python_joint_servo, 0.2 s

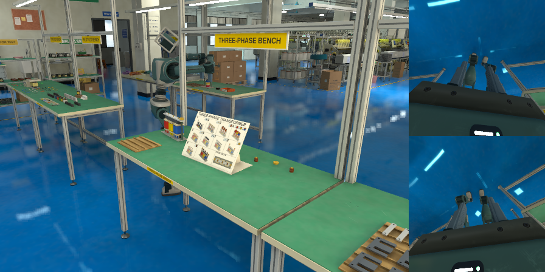R joints 96 36 -79 107 -82 102 -108, 420 -124 1124, 0 0 -100, 0 -100 0, 49. L joints 107 36 -93 106 -75 93 -110, 421 123 1124, 0 0 -100, 0 -100 0, 43. Torso joints 460. Base. Camera -586 -2893 1506, 31 90 -30, 95 -32 0
right.servo_j([1.670, 0.630, -1.378, 1.862, -1.423, 1.789, -1.884])
right.gripper.move(0.049)
left.servo_j([1.874, 0.635, -1.627, 1.856, -1.304, 1.624, -1.918])
left.gripper.move(0.043)
torso.move(0.460)
base.move(0.000, 0.000, 0.000)

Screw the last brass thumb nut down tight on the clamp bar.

right.servo_j([1.670, 0.634, -1.378, 1.865, -1.423, 1.789, -1.884])
left.servo_j([1.875, 0.633, -1.627, 1.858, -1.305, 1.624, -1.914])
base.move(0.063, -0.011, -0.104)
